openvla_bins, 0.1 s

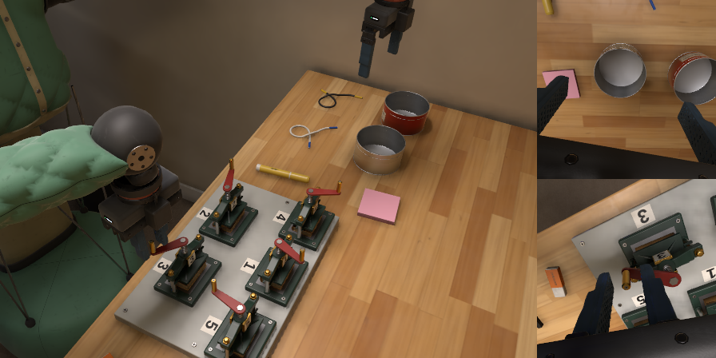R -183 102 763, -2 72 69, 62 -53 58, 28. L 225 -244 987, -2 72 69, 62 -53 58, 110. Camera 744, 2 -73 -69

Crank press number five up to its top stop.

128 125 126 128 128 128 65 128 128 128 128 128 128 255
